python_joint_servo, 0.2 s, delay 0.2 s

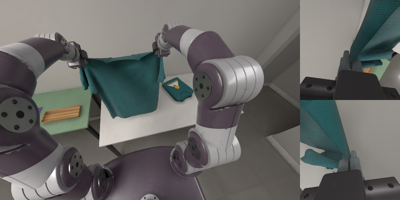R joints 1 -1 17 84 1 33 -92, 570 -192 1553, 74 0 -68, 68 0 74, 6. L joints 0 9 -6 98 0 30 -90, 569 193 1553, 74 1 -68, -68 0 -74, 7. Torso joints 991. Base. Camera 15 -17 1860, 60 -14 -79, -23 -97 0
right.servo_j([0.012, -0.025, 0.293, 1.473, 0.024, 0.573, -1.604])
right.gripper.move(0.006)
left.servo_j([0.008, 0.166, -0.099, 1.713, -0.002, 0.532, -1.571])
left.gripper.move(0.007)
torso.move(0.991)
base.move(0.000, 0.000, 0.000)

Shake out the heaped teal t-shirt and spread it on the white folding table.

right.servo_j([0.012, -0.028, 0.293, 1.476, 0.023, 0.572, -1.604])
right.gripper.move(0.005)
left.servo_j([0.009, 0.163, -0.099, 1.716, -0.002, 0.531, -1.572])
left.gripper.move(0.004)
